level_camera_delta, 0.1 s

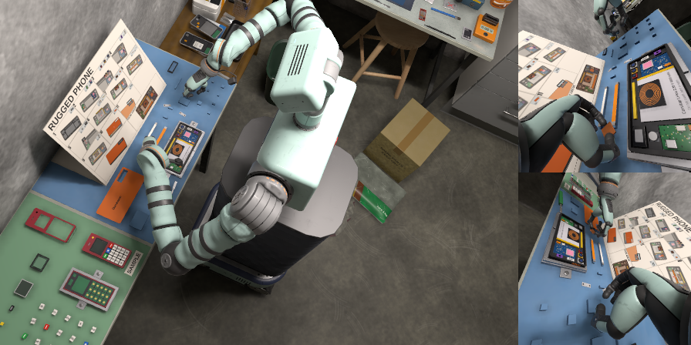R 30 1435 841, 0 100 0, -89 1 -46, 5, tips 14 27 91, 15 52 92, 5 36 62. L -96 1470 629, -1 100 0, 28 0 -96, 8, tips 14 -24 91, 15 -52 92, 5 -36 58. Base. Camera 2297, 16 92 37, 98 -17 0

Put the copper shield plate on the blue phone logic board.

R500500500500500500499t500500500i500500500m500500499 L536498529500527500496t500497499i500503499m500500501 B500500500
